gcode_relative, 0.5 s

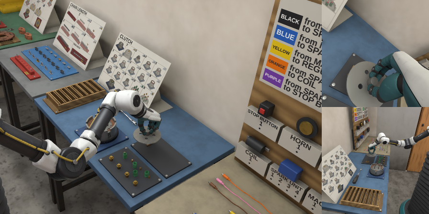R 508 -540 978, 0 -1 -100, 83 -56 0, 12, tips 15 33 124, 24 60 125, 6 59 125, -10 42 57, -22 41 51. Base. Camera -544 -845 1852, 80 20 -57, 28 -96 7

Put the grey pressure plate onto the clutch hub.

G91 G1 X16.3 Y107.3 Z13.4 A0.0 B0.0 C0.0 S0.0
